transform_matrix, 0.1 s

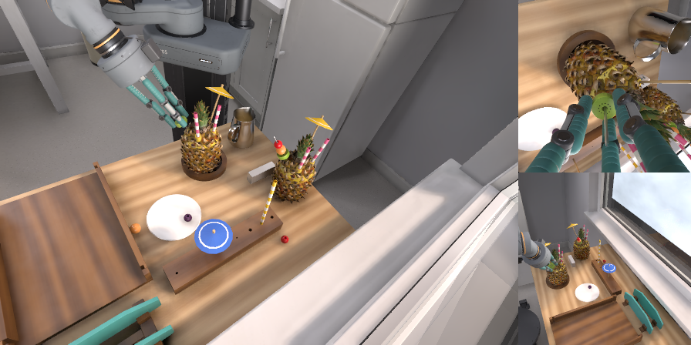R 397 104 174, -7 57 -82, -96 20 22, 30. Base. Camera 901 320 638, -64 2 -77, -15 98 15
matrix: -0.286 -0.956 -0.067 0.397 -0.799 0.200 0.566 0.104 -0.528 0.215 -0.821 0.174; gripper: 0.030
base: 0.000 0.000 0.000

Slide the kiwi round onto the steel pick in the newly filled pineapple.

matrix: -0.286 -0.956 -0.067 0.397 -0.799 0.200 0.566 0.104 -0.528 0.216 -0.821 0.174; gripper: 0.039
